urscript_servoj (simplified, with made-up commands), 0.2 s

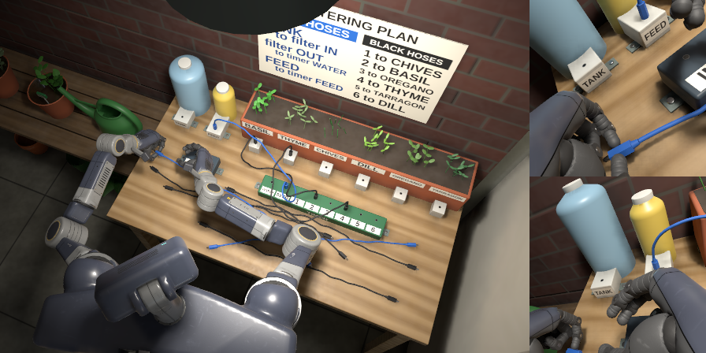R joints 8 52 -77 83 0 -50 129, 575 154 964, 30 80 -51, 93 -36 -2, 28, tips 15 25 125, 24 68 125, 7 68 125, -10 40 66, -21 39 60. L joints 49 58 -68 65 69 -60 -16, 616 269 871, -5 -12 -99, -92 39 0, 1, tips 17 -35 106, 18 -57 108, 7 -43 64, -10 -41 57, -21 -41 52. Torso joints 589. Base. Camera -111 -236 2372, 42 7 -91, 14 -99 -2
right: servoj([0.1428, 0.8995, -1.3491, 1.4505, -0.0064, -0.8664, 2.2501])
right: rq_move(182)
right: set_thumb([0.015, 0.025, 0.125])
right: set_index([0.024, 0.068, 0.125])
right: set_middle([0.007, 0.068, 0.125])
right: set_ring([-0.010, 0.040, 0.066])
right: set_little([-0.021, 0.039, 0.060])
left: servoj([0.8487, 1.0135, -1.1834, 1.1327, 1.1991, -1.0409, -0.2732])
left: rq_move(254)
left: set_thumb([0.017, -0.035, 0.106])
left: set_index([0.018, -0.057, 0.108])
left: set_middle([0.007, -0.043, 0.064])
left: set_ring([-0.010, -0.041, 0.057])
left: set_little([-0.021, -0.041, 0.052])
set_torso([0.589])
set_base([0.000, 0.000, 0.0000])

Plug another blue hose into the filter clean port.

right: servoj([0.1166, 0.9008, -1.3389, 1.4212, -0.0157, -0.8580, 2.2601])
right: rq_move(183)
right: set_thumb([0.015, 0.026, 0.125])
left: servoj([0.8197, 1.0208, -1.1069, 1.0546, 1.3434, -1.1167, -0.3165])
left: set_thumb([0.018, -0.041, 0.103])
left: set_index([0.019, -0.051, 0.104])
left: set_middle([0.007, -0.044, 0.063])
set_base([0.000, 0.000, -0.0004])
